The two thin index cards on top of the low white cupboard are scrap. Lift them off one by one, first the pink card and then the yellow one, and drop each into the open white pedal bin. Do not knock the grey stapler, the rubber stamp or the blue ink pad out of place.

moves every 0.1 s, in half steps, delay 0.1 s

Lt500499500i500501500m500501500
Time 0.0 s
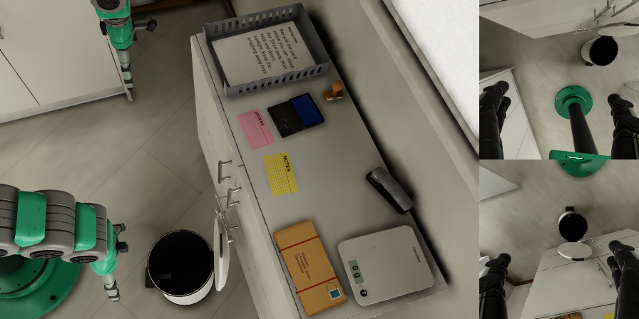C565 R445738295500600500490500599126t500425646i512574647m488574647e387645287 L442723418500600500510500401126t500575645i512426647m488426647e382637408

L514504497500506500500t500494500i500506500m500506500
L535504490500514500500t500488500i500512500m500512500
L552508486500524500500t500488500i500512500m500512500
L560510486500532500500t500490500i500511500m500511500
L560516486500538500500t500493500i500511500m500511500
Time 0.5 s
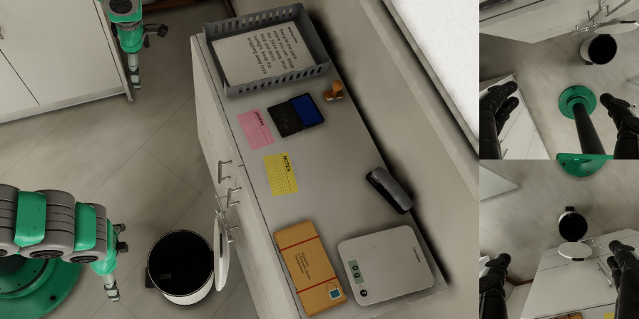C565 R445738295500600500490500599126t500425646i512574647m488574647e387645287 L451724415499600500495500400105t500562646i512440647m488440647e391642407

L559518489500540498500t500495500i500511500m500511500
L551518491501538496500t500495500i500511500m500511500
L549520491501538494500t500494500i500510500m500510500
L545518490502536491500t500493500i500504500m500504500
L541518493501536487500t500492500i500503500m500503500
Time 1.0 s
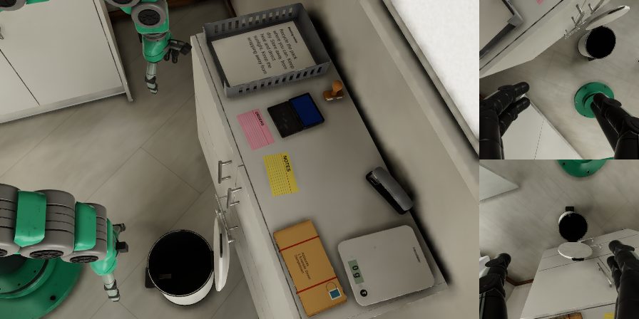C565 R445738295500600500490500599126t500425646i512574647m488574647e387645287 L465729413502600500461501408082t500553646i512454647m488454647e401651406

L539516493502534483500t500502500
L538516494502534481500t500493500i500509499m500509499
L538518494503532479500t500499500i500501500m500501500
L536520494505532476500t500495499
L534518495505530476500t500498499
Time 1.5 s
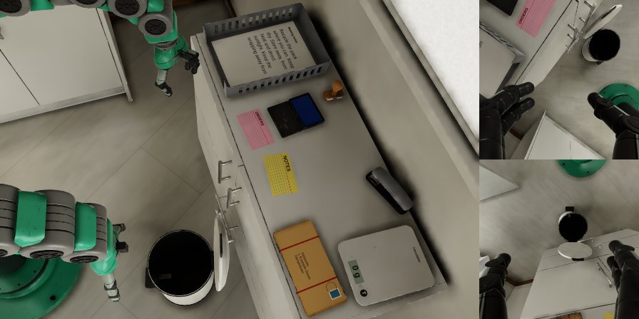C565 R445738295500600500490500599126t500425646i512574647m488574647e387645287 L476734411518598500437512424073t500547646i512458647m488458647e401653405

L534516495505530474500
L534516496506528474500t500499500
L536514498508526472500
L534518496510526471500
L534520496510526471500
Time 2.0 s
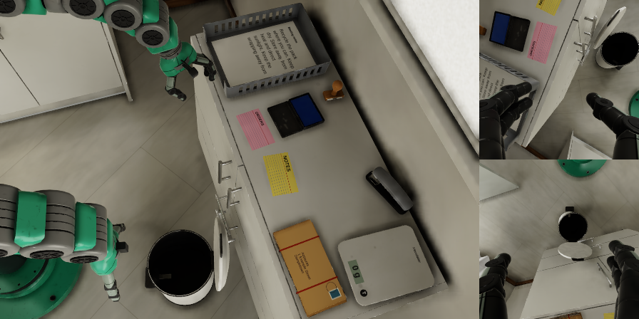C565 R445738295500600500490500599126t500425646i512574647m488574647e387645287 L485738410539592499424531443072t500545645i512456647m488456647e398654406

L534522496512524471500
L536520498512522471500
L536520498513520468500
L536522496515518468500
L538520496517516467500
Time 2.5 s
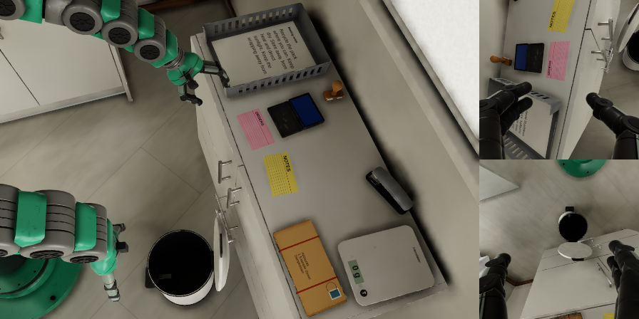C565 R445738295500600500490500599126t500425646i512574647m488574647e387645287 L495743409559581498425554461072t500545645i512456647m488456647e397657407

L538522498517516467500
L543522499519514467500
L544522496519512467500
L544526496522510469500
L549526497522508469500
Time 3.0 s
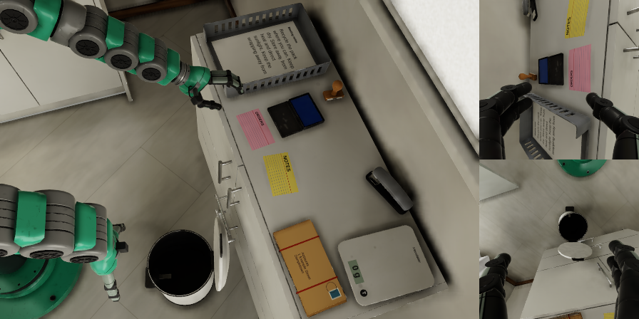C565 R445738295500600500490500599126t500425646i512574647m488574647e387645287 L506748408578562501439577481072t500545645i512456647m488456647e400666406

L551526499520508469500
L551524501518506471500
L549524499515504474500
L546522502509502477500
L533512503503500485500
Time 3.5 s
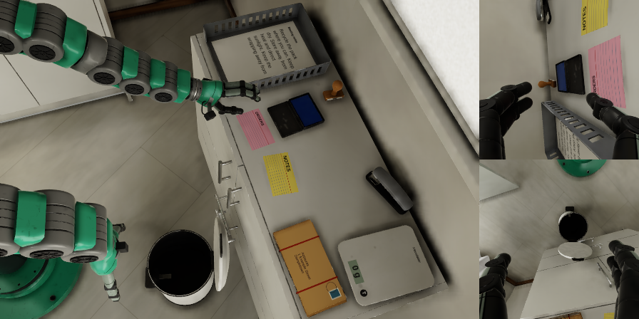C565 R445738295500600500490500599126t500425646i512574647m488574647e387645287 L520755407591541505459591498072t500545645i512456647m488456647e410684400

L515506501500500492500
hold
hold
hold
hold
L518512496
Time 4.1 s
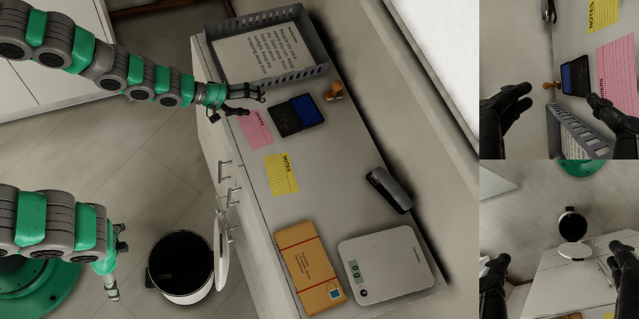C565 R445738295500600500490500599126t500425646i512574647m488574647e387645287 L522755408593537505463593498072t500545645i512456647m488456647e412686400

L533528493
L542542488
L544548486500502500500
L538548487
L525544492
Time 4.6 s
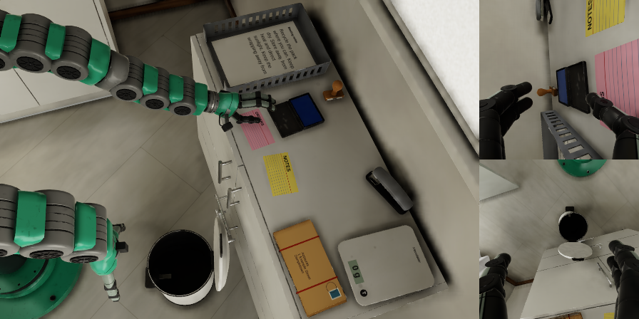C565 R445738295500600500490500599126t500425646i512574647m488574647e387645287 L532765405592538504462593498072t500545645i512456647m488456647e420698399

L513532495
L505524497
L502512500
hold
hold
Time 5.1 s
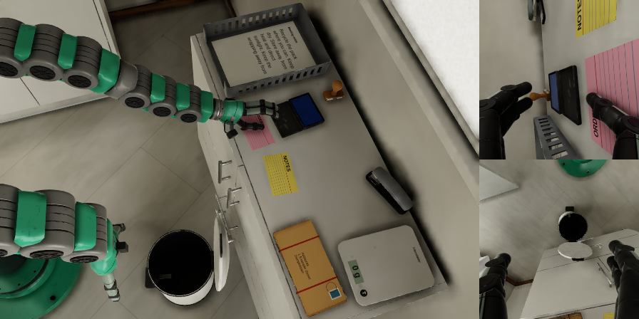C565 R445738295500600500490500599126t500425646i512574647m488574647e387645287 L534770404593538504462593498072t500545645i512456647m488456647e422703399

hold
L498502498
L491504496
L482506494500502500500
L475506491
L469506489
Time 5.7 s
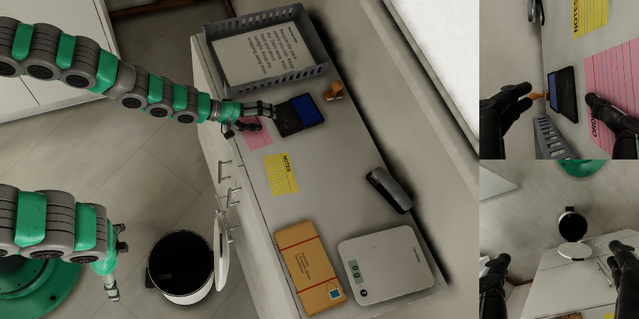C565 R445738295500600500490500599126t500425646i512574647m488574647e387645287 L532771403593537504463593498070t500543645i512456647m488456647e421703399

L462508486500502500500t500503500
L460510486t500504500
L460506486t500506500
L460504486500502502500t500508500
L464504487t500510501
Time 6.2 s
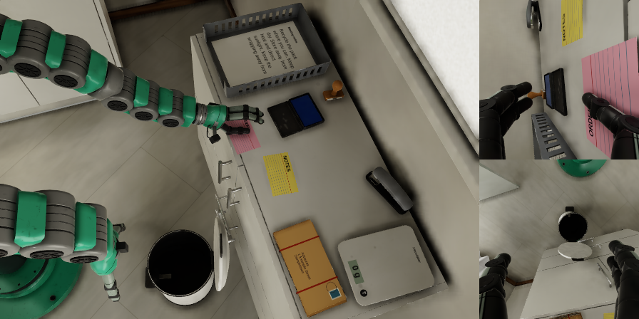C565 R445738295500600500490500599126t500425646i512574647m488574647e387645287 L521772400593537502463593499068t500541645i512456647m488456647e415698396

L471506488t500510500
L477508491t500510500
L487506495t500511500
Lt500513500
Lt500514500
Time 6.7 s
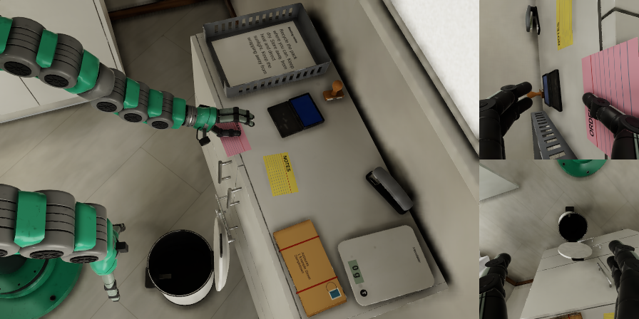C565 R445738295500600500490500599126t500425646i512574647m488574647e387645287 L516772398593537502463593499067t500540645i512456647m488456647e413696394

Lt500515500
Lt500516500
L502496502t500517500
L506490501t500517499
L504486501t500497500i500505500m500505500
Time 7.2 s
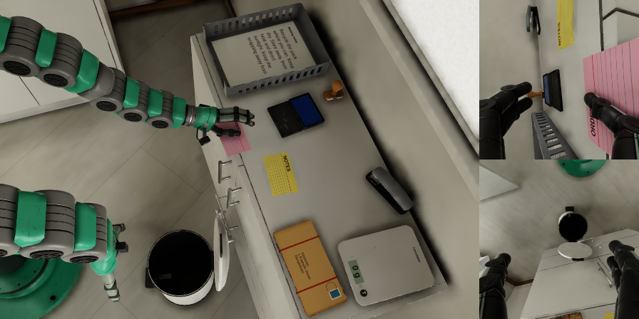C565 R445738295500600500490500599126t500425646i512574647m488574647e387645287 L516771398593538502462593499071t500544646i512456647m488456647e413695394

L494484499500502500500t500493500i500511500m500511500
L482482494t500489500i500512500m500512500
L471484490t500489500i500512500m500512500
L462494488500500498500t500488500i500512500m500512500
L456504487500500498500t500488500i500513500m500513500
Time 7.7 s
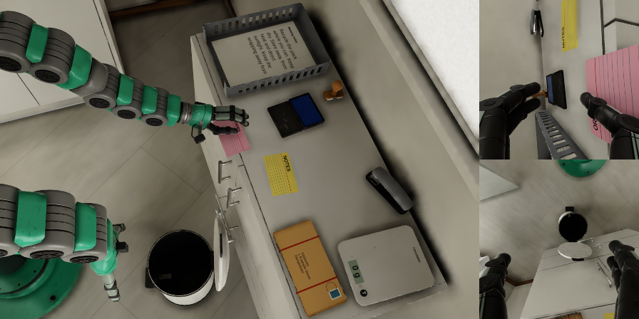C565 R445738295500600500490500599126t500425646i512574647m488574647e387645287 L512767397593537501463593499049t500535646i512469647m488469647e410691394

L456512487499502496500t500488500i500506500m500506500
L456514487501502494500t500494500i500505500m500505500
L457520489501500494500t500499499
L459522489500500492500t500495498i500506498m500506498
L465532491500500492500t500499500i500501500m500501500
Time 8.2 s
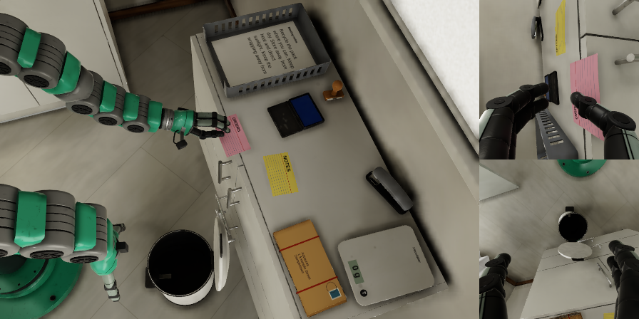C565 R445738295500600500490500599126t500425646i512574647m488574647e387645287 L499771393595532500468595500027t500523645i512480647m488480647e405692390

L476538493500500492500t500495499i500503499m500503499
L489544496501500494500t500492498i500505499m500505499
L500544502501502494500t500500501i500499500m500499500
L512538506
L520526508499500496500
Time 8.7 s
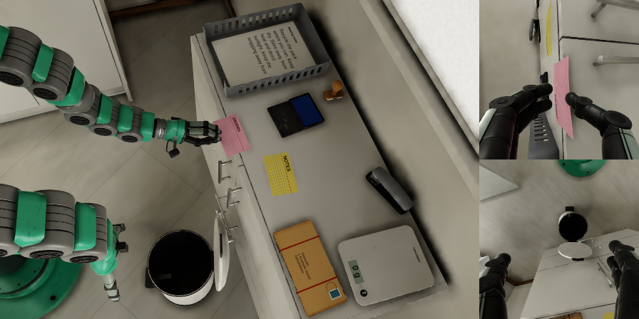C565 R445738295500600500490500599126t500425646i512574647m488574647e387645287 L497781393596527500473596500020t500519645i512482646m488482646e407703390

L523512509
L520506508t500501500
L513504505
hold
hold
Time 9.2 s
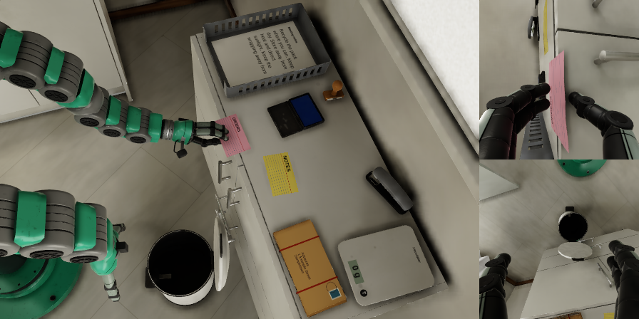C565 R445738295500600500490500599126t500425646i512574647m488574647e387645287 L502783395597526500474597500024t500521646i512480646m488480646e410707391

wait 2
L500498500t500496499i500502500m500502500
L500496500t500494499i500504500m500504500
Lt500495500
Lt500496500i500504500m500504500
Lt500496500i500504500m500504500
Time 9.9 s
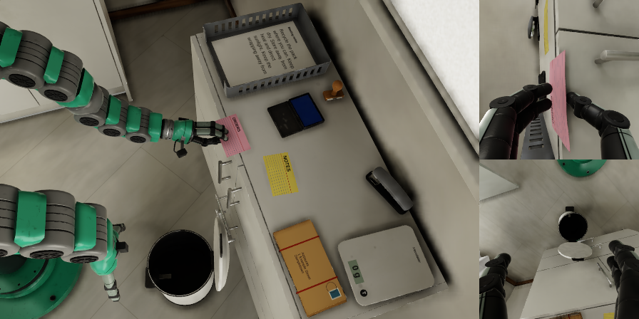C565 R445738295500600500490500599126t500425646i512574647m488574647e387645287 L501783395597526500474597500016t500516645i512483646m488483646e410706391

Lt500495500i500504500m500504500
Li500504500m500504500
Lt500496500i500504500m500504500
Lt500496500i500504500m500504500
Lt500496500i500504500m500504500
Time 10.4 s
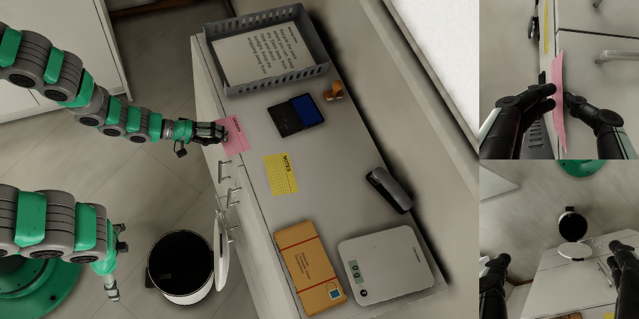C565 R445738295500600500490500599126t500425646i512574647m488574647e387645287 L501783395597526500474597500003t500510645i512489646m488489646e410706391

Lt500496500i500504500m500504500
L500498500t500495500i500504500m500505500
L500488500t500495500i500505500m500505500
L500474500t500494500i500506500m500506500
L498460498t500499499i500507499m500507499
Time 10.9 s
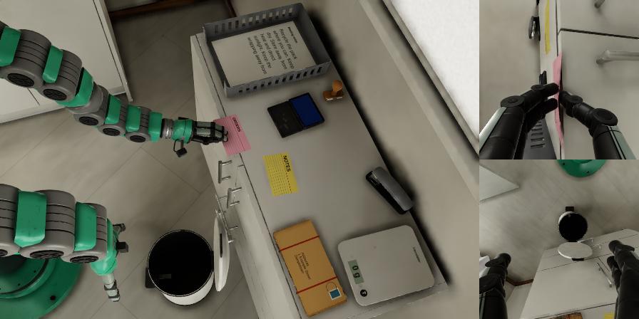C565 R445738295500600500490500599126t500425646i512574647m488574647e387645287 L501780395597526500474597500000t500507647i512492648m488492648e409704391

L493450497i500508499m500508499
L491456496t500483492i500513494m500513494
L491468496t500471483i500521488m500520488
L493484497t500462475i500527483m500525483
Lt500465476
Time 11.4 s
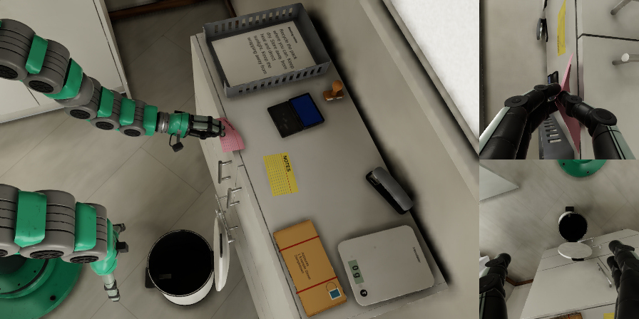C565 R445738295500600500490500599126t500425646i512574647m488574647e387645287 L499771394597526500474597500000t500506646i512495647m488498646e406696390

Lm500523486
hold
hold
hold
hold
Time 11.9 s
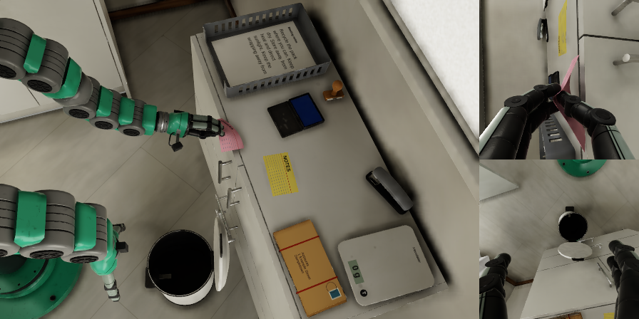C565 R445738295500600500490500599126t500425646i512574647m488574647e387645287 L499771394597526500474597500000t500505646i512495647m488499646e405695390

L475500489500502500500
L447504475500504500500
L425514457500508502500
L417528443500510502500
L423546431500512508500
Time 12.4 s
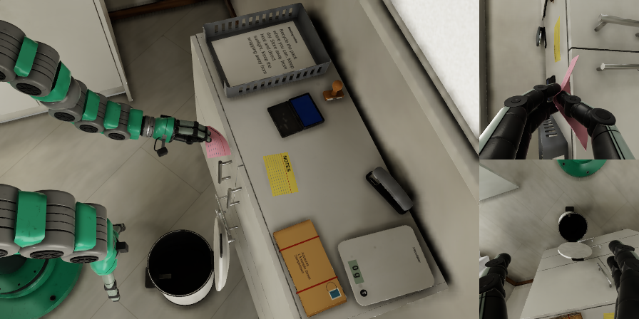C565 R445738295500600500490500599126t500425646i512574647m488574647e387645287 L486773386596527495473596501000t500504646i512494647m488499646e400694385

L434558425501512512500
L446568424501512514500
L454576424502514516500
L465582426502514518500
L473584426504514520500
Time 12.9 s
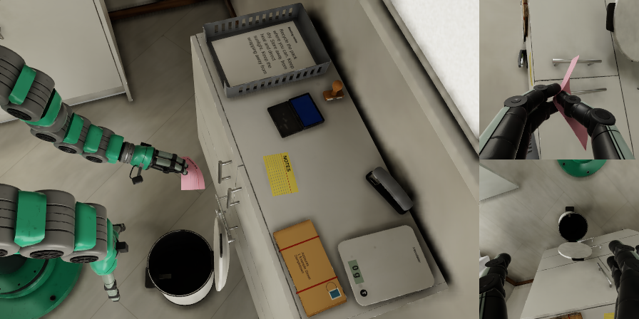C565 R445738295500600500490500599126t500425646i512574647m488574647e387645287 L472791367591538485462592506000t500504646i512494647m488499646e398702373

L480586429505512521500
L485588432503512524500
L488592435503512524500
L492592438505512521500
L493598440507510523500
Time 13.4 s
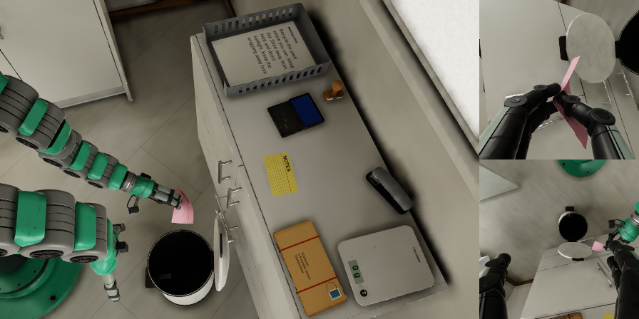C565 R445738295500600500490500599126t500425646i512574647m488574647e387645287 L468815349580555478447583514000t500504646i512494647m488499646e402714361

L495600442507510523500
L500598445505510523500
L499602449505508523500
L502600454507508521500
L499606459506508519500
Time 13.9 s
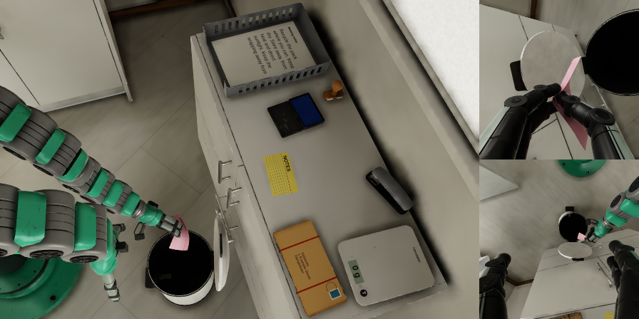C565 R445738295500600500490500599126t500425646i512574647m488574647e387645287 L467842335566571477433570524000t500503646i512495647m488499646e408731352

L502608463506506517500
L503608467505506515500
L502610473505504515500
L503610477503504512500
L502602483502504508500
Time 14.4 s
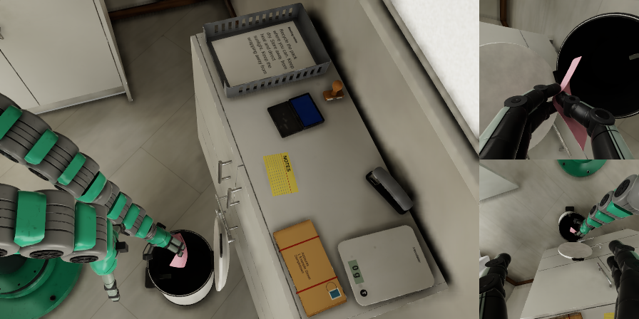C565 R445738295500600500490500599126t500425646i512574647m488574647e387645287 L468871326555581478425559530000t500503645i512495647m488498646e413754349

L500594492
L499578496
L502556498
L500530500
L502508502
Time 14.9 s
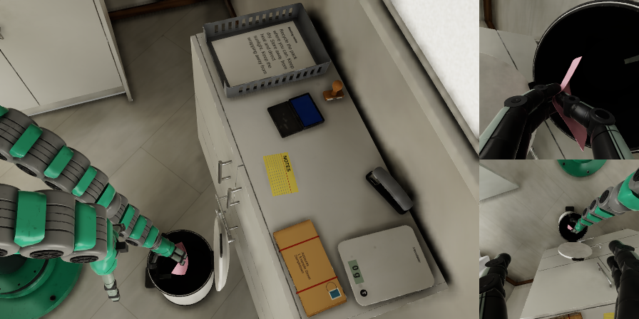C565 R445738295500600500490500599126t500425646i512574647m488574647e387645287 L468889325553582478424557531000t500503645i512495647m488498646e413772350

L502500502
hold
Lt500470478i500526484m500523486
Lt500480486i500517489m500514491
Lt500501496i500500496m500496498
Lt500516500i500487499m500484500
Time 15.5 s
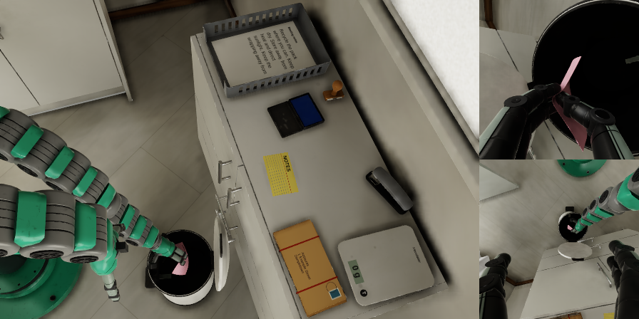C565 R445738295500600500490500599126t500425646i512574647m488574647e387645287 L468889325553582478424558531000t500503645i512494647m488498646e413772350

Lt500519501i500486500m500481501
Lt500520502i500486501m500482501
Lt500508501i500493501m500492501
Lt500501500i500498500m500498500
Lt500498500
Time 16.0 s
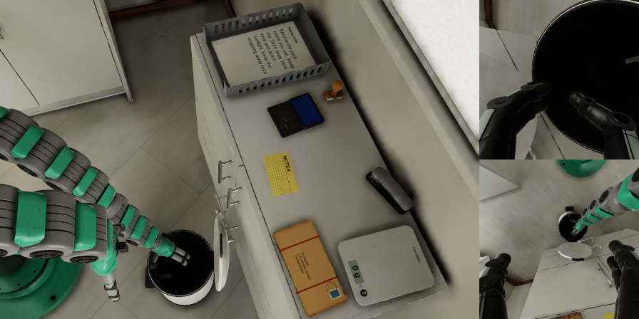C565 R445738295500600500490500599126t500425646i512574647m488574647e387645287 L468889325553582478424558531028t500523645i512479647m488478646e413772350

Li500501500m500502500
hold
hold
hold
L500472500t500506500i500493500m500493500
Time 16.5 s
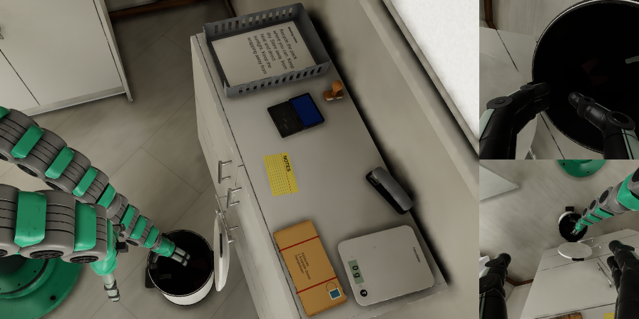C565 R445738295500600500490500599126t500425646i512574647m488574647e387645287 L468889325553582478424558531025t500522645i512480646m488480646e413772350

L500440500t500512500i500488500m500487500
L503410503500498500500t500516500i500483500m500483500
L503394505500496502500t500518500i500482500m500482500
L504384507500494502500t500513500i500486500m500486500
L506384509500492502500t500508500
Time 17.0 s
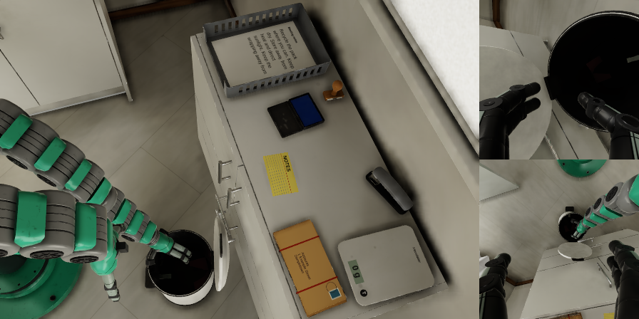C565 R445738295500600500490500599126t500425646i512574647m488574647e387645287 L468872326554581478424558530056t500537645i512464647m488464646e413755349

L507384513500490502500m500496500
L509382514502488502500
L510384516502488502500
L512382518500488500500
L515386521499488496500
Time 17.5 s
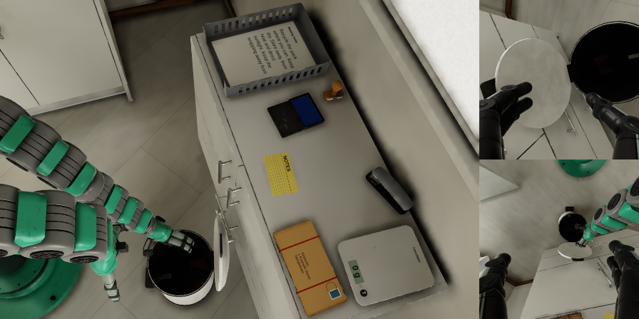C565 R445738295500600500490500599126t500425646i512574647m488574647e387645287 L470839329556581483422558523072t500545645i512456647m488456646e409721347

L516388525498488492500
L519388529498488490500
L519390531499488488500
L526388533498490484500
L529394537498490482500
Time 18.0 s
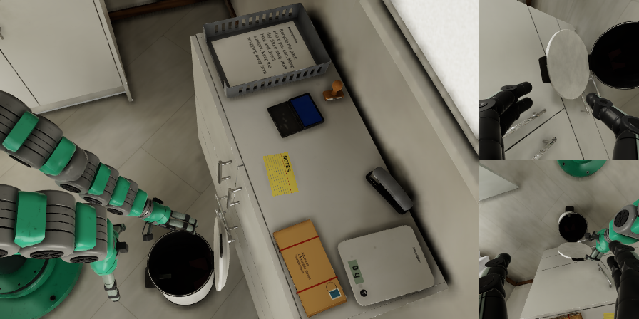C565 R445738295500600500490500599126t500425646i512574647m488574647e387645287 L475810336565575487426566514072t500545645i512456647m488456646e401699350

L533396540498492480500
L538398541497494478500
L543402544497494478500
L549404544498496480500
L557412545500498480500
